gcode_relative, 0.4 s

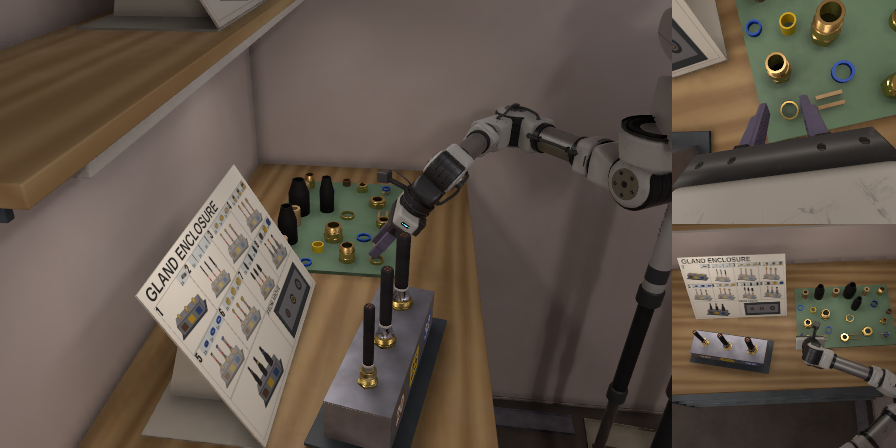R 745 73 52, 57 3 -82, 5 -100 0, 43. Base. Camera 563 1127 708, 22 -84 -49, -97 -24 -1

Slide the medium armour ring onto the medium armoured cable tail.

G91 G1 X0.8 Y-0.8 Z-3.1 A0.0 B0.1 C-0.4 S42.8
